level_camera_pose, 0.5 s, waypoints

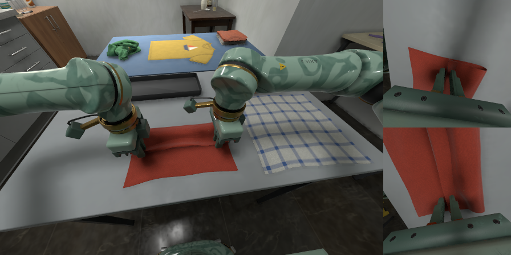R 80 329 213, 0 100 -1, -12 1 99, 14. L -146 328 180, 0 100 0, -12 0 99, 14. Base. Camera 347, 0 78 63, 100 0 0
R520582303500600499488501599014 L464582295500600500488500599014 B500500500

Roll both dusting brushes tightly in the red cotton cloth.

R522576292500600499488501599038 L465575283500600500488500599037
